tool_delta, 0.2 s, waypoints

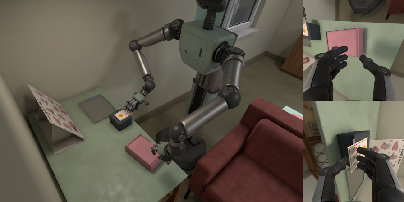R -93 961 993, -59 58 -56, -43 -82 -39, 15, tips 0 -17 144, 23 17 146, 0 15 146, -23 16 146. L 108 878 581, -19 88 43, 62 45 -65, 31, tips 0 25 145, 23 -23 146, 0 -23 146, -23 -23 146. Base. Camera 1824, 4 65 75, 100 -7 0

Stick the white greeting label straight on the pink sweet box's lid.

R500500499500500500501t500499501i500501501m500501500r500501500 L500500500500500500501t500500500i500500500m500500500r500500500 B500500500
